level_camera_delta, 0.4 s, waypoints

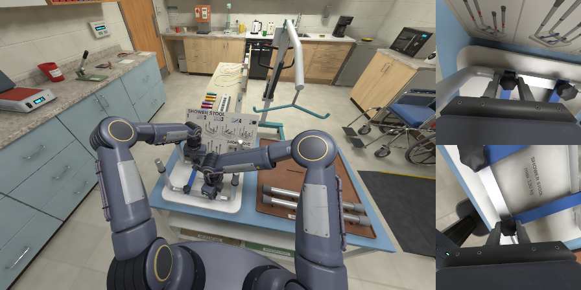R -21 657 325, 0 100 0, 48 0 88, 31. L -116 655 516, 0 100 0, 99 0 -10, 40. Base. Camera 728, 0 71 70, 100 0 0

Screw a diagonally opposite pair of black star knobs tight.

R500500499500540500470 L500500499500486500460 B500500500
